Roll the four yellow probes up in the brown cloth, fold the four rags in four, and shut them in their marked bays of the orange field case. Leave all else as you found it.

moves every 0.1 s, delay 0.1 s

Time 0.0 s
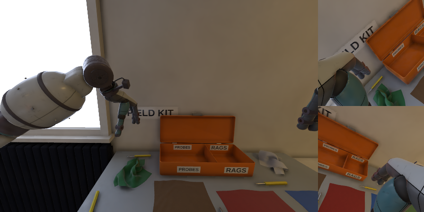C512 R596528306500600500531500595119t521486652i530630654m506630655e638478177 L466547370501600500470501405119t522514652i530370654m506370654e362551313 E518512

hold
E495510
E481535
E463568
E448597
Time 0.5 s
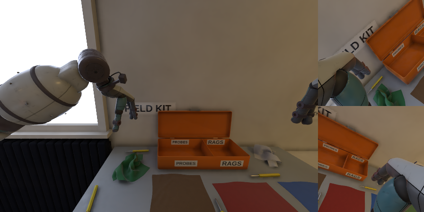C516 R593526309500600500528500596119t521486652i530630654m506630655e640477182 L461545368501600500473501404119t522514652i530370654m506370654e359549309 E516516

E441609
E446601
E462572
hold
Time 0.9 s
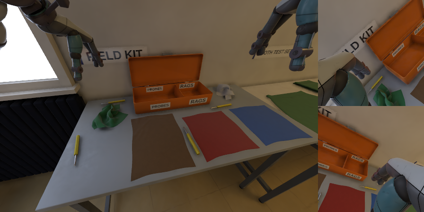C540 R572517330500600500506500600119t521486652i530630654m506630655e646467217 L429535358501600501495501400119t522514652i530370654m506370654e344539277 E503540

hold
hold
hold
hold
hold
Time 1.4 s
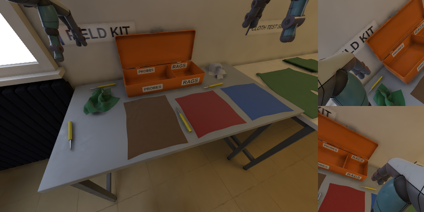C545 R567515335500600500501500600119t521486652i530630654m506630655e646465225 L423533356501600501500501400119t522514652i530370654m506370654e342537270 E500545

hold
B500498501
B501494505
B502488510
B503482514
B503477518
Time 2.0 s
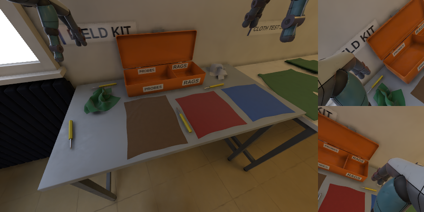C545 R567514335500600500501500600119t521486652i530630654m506630655e646465224 L423534356501600501500501400119t522514652i530370654m506370654e342537271 E500545

B504472522
B504468525
B505465527
B506463529
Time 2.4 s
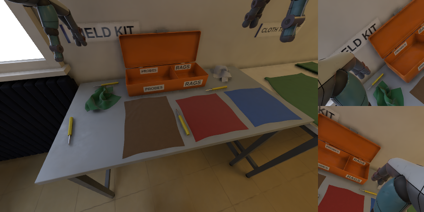C545 R567515335500600500501500600119t521486652i530630654m506630655e645465224 L423533356501600501500501400119t522514652i530370654m506370654e341537272 E500545

B506462530
B506462530
B506462530
B505464529
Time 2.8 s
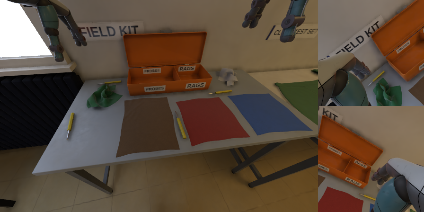C545 R567515335500600500501500600119t521486652i530630654m506630655e645465223 L423533356501600501500501400119t522514652i530370654m506370654e341537272 E500545

B505467527
B504470524
B504474520
B503479517
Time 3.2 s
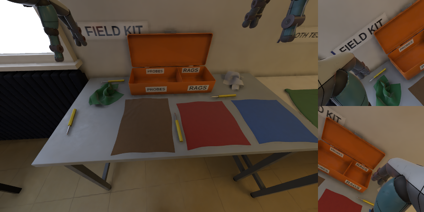C545 R567515335500600500501500600119t521486652i530630654m506630655e645465224 L423533356501600501500501400119t522514652i530370654m506370654e341537271 E500545

B502484512
B501490508
hold
hold
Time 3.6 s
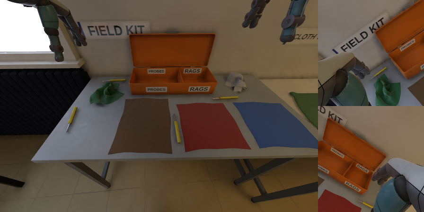C545 R567515335500600500501500600119t521486652i530630654m506630655e646465225 L423533356501600501500501400119t522514652i530370654m506370654e342537270 E500545

hold
hold
hold
hold
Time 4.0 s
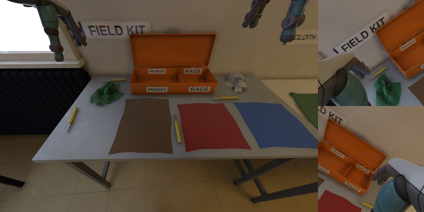C545 R567515335500600500501500600119t521486652i530630654m506630655e647465225 L423534356501600501500501400119t522514652i530370654m506370654e342537270 E500545

hold
L500501500
R499501500e501496501 Le499497497
Re501492501 L500501500e498494495
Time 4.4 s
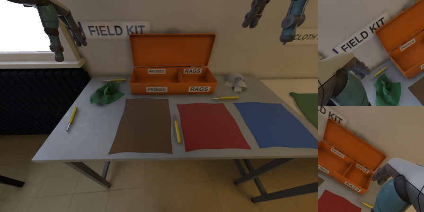C545 R567515335500600500501500600119t521486652i530630654m506630655e646465225 L423534356501600501500501400119t522514652i530370654m506370654e342538270 E500545

Re501489501 Le497491493
Re501489501 Le497491493
R500501500e501487501 Le497489492
Re501485501 L499501500e497488492
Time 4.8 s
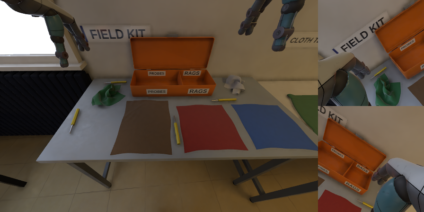C545 R567520336500600500501500600119t521486652i530630654m506630655e647467227 L423539357501600501500501400119t522514652i530370654m506370654e341540270 E500545

Re501483501 Le497487491
Re501482502 Le497486491
Re501481502 Le497484490
Re501481502 Le497483490
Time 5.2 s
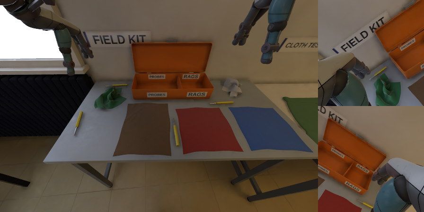C545 R567529338500600500501500600119t521486652i530630654m506630655e647469229 L423548359501600500500500400119t522514652i530370654m506370654e340543268 E500545

Re500481502 L500501500e497483490
R500501499e500481502 Le498484491
Re500480503 Le498484491
Re500478503 L500500500e498482491
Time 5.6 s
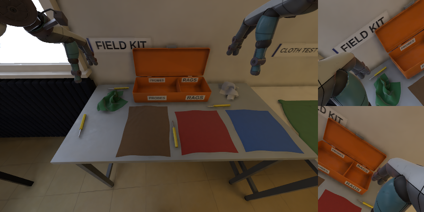C545 R567540341500600500501500600119t521486652i530630654m506630655e647469234 L423559362500600501500501400119t522514652i530370654m506370654e339545267 E500545

Re499477504 Le498481490
R500500500e498479503 L500499500e499482491
Re498482503 Le499485492
R500500499e499487502 Le499489494
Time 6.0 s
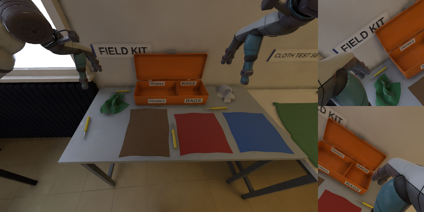C545 R567549345500600500501500600119t521486652i530630654m506630655e647471238 L423567365500600501500501400119t522514652i530370654m506370654e339548267 E500545

R500498500e499490501 L500499500e499491495
R500498500e500493500 L500499499e500494497
Re500496500 Le500496498
L500498500
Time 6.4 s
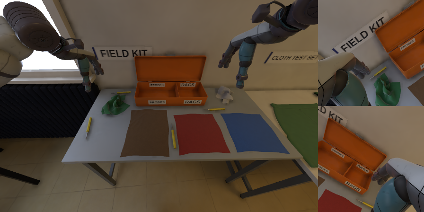C545 R567553347500600500501500600119t521486652i530630654m506630655e646471241 L423572367500600500500500400119t522514652i530370654m506370654e338549267 E500545

hold
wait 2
R501499499
R502499499
R505500499
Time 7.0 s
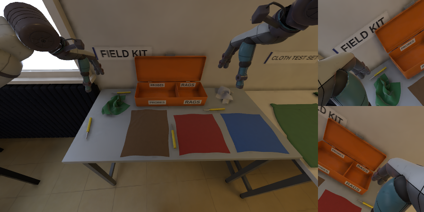C545 R567553347500600500501500600119t521486652i530630654m506630655e646471241 L423572367500600501500501400119t522514652i530370654m506370654e338549267 E500545

R509500500
R514501499e506506492
R517501498e507507489
R520502497499500500500e510510487
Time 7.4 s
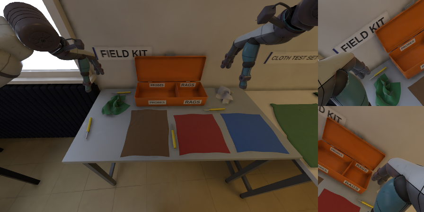C545 R570553346500600500501500600119t521486652i530630654m506630655e648473239 L423572367501600501500501400119t522514652i530370654m506370654e338549267 E500545

R523503496e512515486
R525504496e513517484
R527506495499500500500e515519483
R528509494e515522483
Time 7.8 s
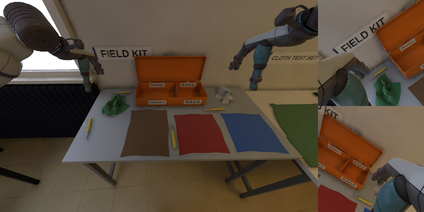C545 R579555345500600499501501600119t521486652i530630654m506630655e653478233 L423572367501600501500501400119t522514652i530370654m506370654e338549267 E500545

R528511494498499501500e516525483
R527514493498498501500e516529483
R526515493498497502500e516531483
R524519492498496502500
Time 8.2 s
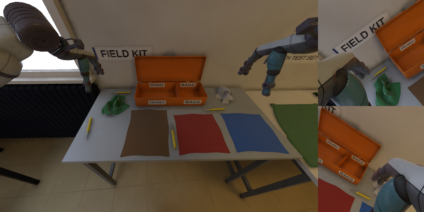C545 R590559342498600497499503600119t521486652i530630654m506630655e660489225 L423572367501600501500501400119t522514652i530370654m506370654e338549267 E500545

R521522492498495502500
R516525492498494502500
R512528493497493502500e512539493
R507530494497492503500e511543496
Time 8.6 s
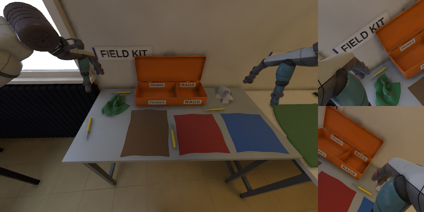C545 R598568339495600494492505600119t521486652i530630654m506630655e667506220 L423572367501600501500501400119t522514652i530370654m506370654e338549267 E500545

R501531495498490503500e509545500
R495532497498488503500e508549505
R490533498498487503500e506550509
R484533499498486504500e504552513
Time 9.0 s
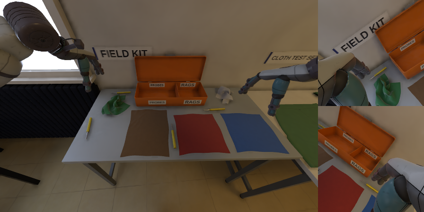C545 R599580337492599490478508597119t521486652i530630654m506630655e671524219 L423572367501600501500501400119t522514652i530370654m506370654e338549267 E500545

R477532501499485504500e502549516
R471531502500483503500e498548522
R467528503501482503500e496543524
R463527504501481503500e493542529
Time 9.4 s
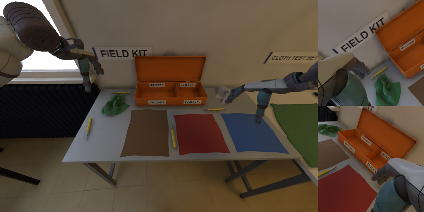C545 R590594337489599487457507590119t521486652i530630654m506630655e671544226 L423572367500600501500501400119t522514652i530370654m506370654e338549267 E500545

R460524504501481503500e491538532
R457522504502480502500e489535534
R455520504503480502500e487530535
R454516503503480501500e486526537
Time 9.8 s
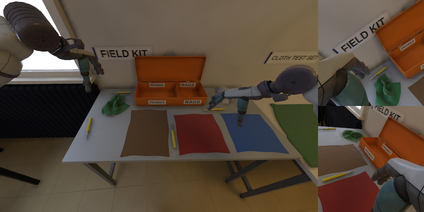C545 R574604338489598485433504574119t521486652i530630654m506630655e668560238 L423572367500600501500501400119t522514652i530370654m506370654e338549267 E500545

R454514502504480501500e484522537
R454512501504480501500e483519537
R456509501504480501500e483515536
R458509499504481500500e482512536
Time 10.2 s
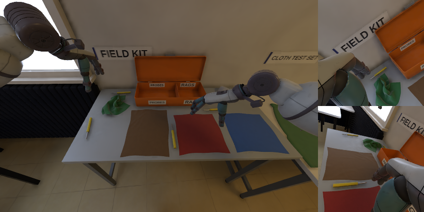C545 R556610339492599488415500552119t521486652i530630654m506630655e661570254 L423572367500600501500501400119t522514652i530370654m506370654e338549267 E500545

R460507499504482500500e482509534
R463505498504483500500e482506532
R466505497504484499500e483504530
R469505497504485499500e484502528
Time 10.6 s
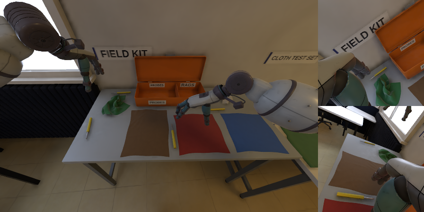C545 R537613339496600492403498525119t521486652i530630654m506630655e652574271 L423572367500600501500501400119t522514652i530370654m506370654e338549267 E500545

R472503498504487499500e485500525
R476502497503488499500e487500521
R480502497503490499500e488499518
R483502497503491500500e490498515
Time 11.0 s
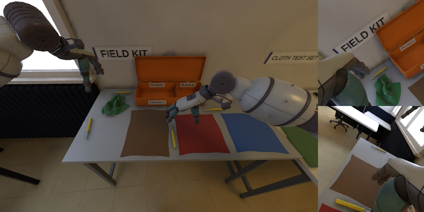C545 R528615338499600497400499508119t521486652i530630654m506630655e648574279 L423572367500600501500501400119t522514652i530370654m506370654e338549267 E500545

R486501498502493500500e492498513
R490501498501495500500e493499510
R494500499501497499500e495499506
R497500499501498500500e497499503
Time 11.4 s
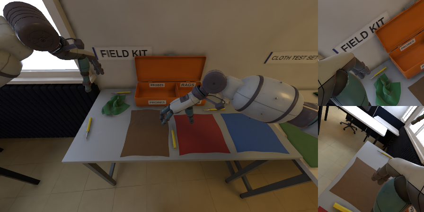C545 R522615337500600499400500498119t521486652i530630654m506630655e644573284 L423572367500600501500501400119t522514652i530370654m506370654e338549267 E500545

hold
R500501500
hold
hold
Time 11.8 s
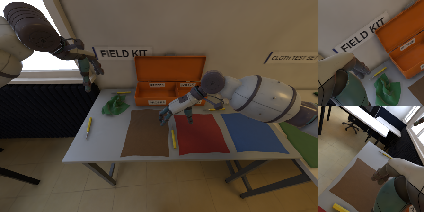C545 R521615337500600500400500496119t521486652i530630654m506630655e643573285 L423572367500600501500501400119t522514652i530370654m506370654e338549267 E500545

R500501500t500501500i500499500m500499500 L500502503t500499500i500501500m500501500
R500502500m500498500 L500504506m500502500
R500504500t500505501i500496501m500496500 L500507511t500495501i500504501m500504500
R500506500t500505501i500496501m500499500 L500508515501499500500t500495501i500504501m500501500
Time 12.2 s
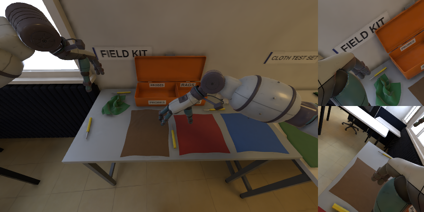C545 R521616337500600500400500496119t521488652i530628654m506629654e643573285 L423572369500600501500501400119t522513652i530372654m506371654e339549268 E500545

R500507500i500496501m500496500 L501511519i500504501m500504500
R500507500t500506501i500497501m500498500 L501513522501499500500t500494501i500503501m500502500
R500507500t500517503i500490502m500495501 L500514523501499500500t500483503i500510502m500506501
R500508500t500503500i500498500m500498500 L500513524502499500500t500497500i500502500m500502500
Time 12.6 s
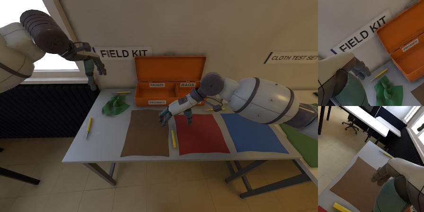C545 R521618337500600500400500496111t522493653i530624655m506625654e643575284 L423577376501600501501501400111t522507653i530376655m506375654e341552272 E500545

R500508500t500500499i500499499m500496500 L500513524t500499499i500501499m500504500
R500508500t500497498i500500498m500495499 L500514524502499500500i500500498m500504499
R500508500t500502499i500498499 L501514523t499498499i500502499m500505500
R500508500t500504500i500496500m500495500 L501514523t499496500i500504500m500505500e508504511
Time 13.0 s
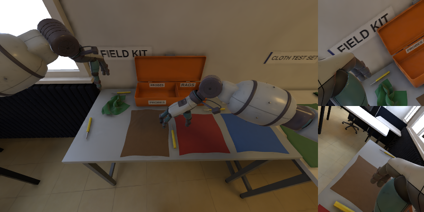C545 R521621337500600500400500496100t522499653i530619655m506620654e643576284 L423582386501600503502503400100t522501653i530381655m506380654e344555277 E500545

R500508500t500506500i500494500m500494500 L501513523502499500500t500495500i500506500m500505500
R501508500t500506500 L500512524t500495500m500505500
R500508500t500505500i500495500m500495500 L500514523t500496500i500505500m500505500
R500507500t500505500i500495500m500495500 L500513524502499501500t500496500i500505500m500505500
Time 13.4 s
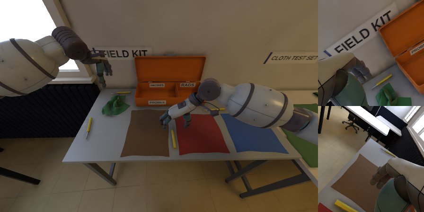C545 R521625338500600500400500496087t522505653i530613654m506614654e643577283 L424588395501600504504504400088t521496653i530387654m506386654e348558282 E500545

R500508500t500505500i500495500m500495500 L500514524t500496500i500506500m500505500
R501509499t500505500i500495500m500495500 L501514523502499500500t500496500i500505500m500506500
R500508500t500504500i500495500m500495500 L500513523t500496500i500505500m500505500
R500508500t500504500i500495500m500494500 L500513523502499500500t500495500i500505500m500505500e510504512
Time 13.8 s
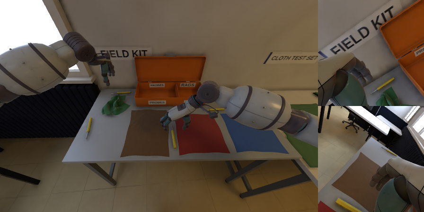C545 R521628337500600500400500496076t522511653i530607654m506608654e643579283 L424594405500600506505505400077t521491653i530394654m506393654e352561287 E500545

R500508500t500504500i500495500 L500513524i500505500m500505500e510503512
R500508500t500504500i500495500m500494500 L501514524502498500500t500495500i500505500m500506500
R500507501t500504500i500495500 L500513524t500496500i500505500m500505500
R500507500t500505500i500495500m500494500 L501514523t500495500i500505500m500505500
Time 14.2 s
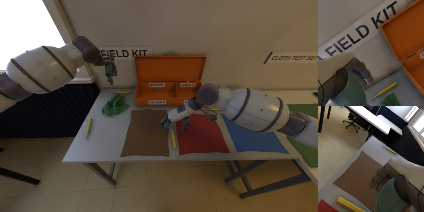C545 R521631337500600500400500496064t522516653i530600655m506601654e643580282 L424599415500600507506507400065t521486653i530400654m506399654e357563292 E500545

R500508500i500495500m500495500 L500513523502499501500t500493500i500505500m500505500
R500508500t500505500i500495500m500494500 L501514523t500495500i500505500m500505500
R500508500t500507500i500495500 L500513523502499500500t500494500i500505500m500505500
R500507500t500505500i500495500m500495500 L500513523i500505500m500505500
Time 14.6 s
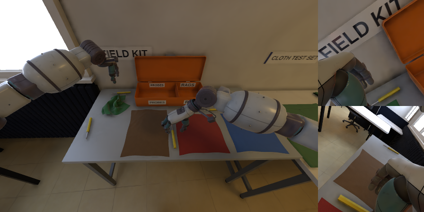C545 R521634337500600500400500496052t522521653i530594655m506594654e642581282 L424604424499600508508508401052t521479653i530407655m506406654e363566297 E500545

R500507499i500495500m500496500 L500512521502499500500t500496500i500505500m500505500e512502511
R500506500500500499500t500503500i500495500m500496500 L501510518t500496500i500505500m500505500
R500504500t500504500i500495500m500496500 L500507513t500496500i500504500m500505500
R500503500m500496500 L500504508t500496500
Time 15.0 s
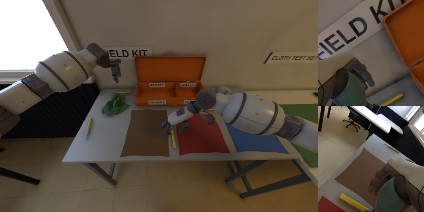C545 R521637337500600500400500496041t522526653i530587655m506588654e642582281 L424609433500600509509509401041t522474653i530413655m506412654e368567302 E500545

Rt499504500 L499502504t500499500m499500500
Rt500507499i500495499 Lt500492498i500506499m500503499
Rt501514497i500490498m500496499 Lt500499500i500501500m500501500
Rt500500501i500501500m499500500 Lt500498500i500501500m500501500
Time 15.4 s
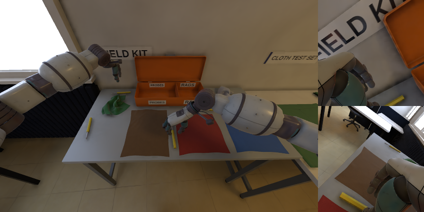C545 R521638337501600500400501496032t521532653i530583654m506585654e642583282 L424611435499600510509510401033t522469653i529417654m506415654e369568303 E500545

Rt499496501 Lt500501501i500497501m500499501
Rm500502501 Lm500499500
hold
Rt500499500
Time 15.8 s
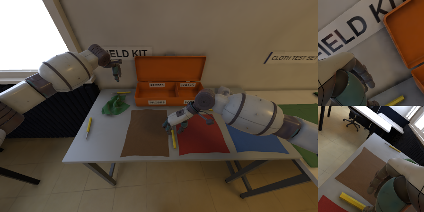C545 R521638337501600500400501496031t521532653i530584654m506585655e642583282 L424611435499599510509510401032t522468653i529416655m506416654e369568303 E500545

Rm500499500
R500502500
R500504499t500501500m500499500
R499507499t500503500i500499500e500500500
R499509499t500501500i500500501m500498500
R499512499500500501500t500502500i500499500m500499500
